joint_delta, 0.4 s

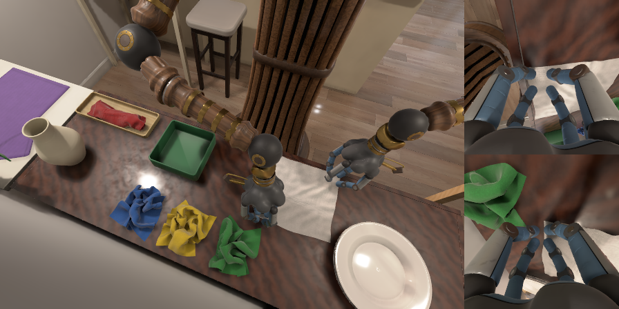R joints 25 56 -104 96 39 -67 -54, 634 88 26, 29 20 -94, -71 70 -7, 19, tips 0 -20 179, 21 -1 180, 0 19 179, -19 0 179. L joints 84 75 -138 130 38 -52 -71, 406 294 26, 20 -20 -96, 73 68 1, 34, tips 0 27 179, 28 -1 179, 0 -27 179, -27 0 179. Torso joints 453. Base. Camera 818 41 745, -44 -15 -88, -36 93 2

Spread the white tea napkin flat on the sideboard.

R498509509523531467499507t500496500i504501499m500503500r496500500 L489512518512522484510501t500501500i504500501m500499500r500500500 B500500500
